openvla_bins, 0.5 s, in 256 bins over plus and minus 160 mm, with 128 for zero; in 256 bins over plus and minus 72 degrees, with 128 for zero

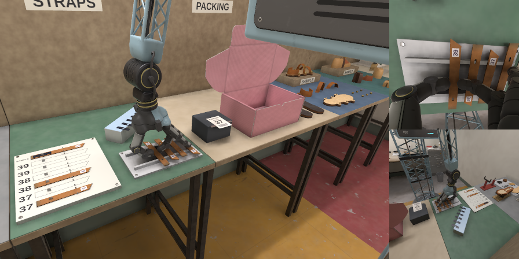R -131 78 820, 5 84 55, 82 -34 45, 13, tips 0 -20 157, 30 116 164, 0 16 160, -30 111 168. Base. Camera 496, 5 -87 -49

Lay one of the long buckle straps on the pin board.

121 108 115 131 132 139 14 128 129 128 128 127 128 128 128 128 128 128 128 128 128 128
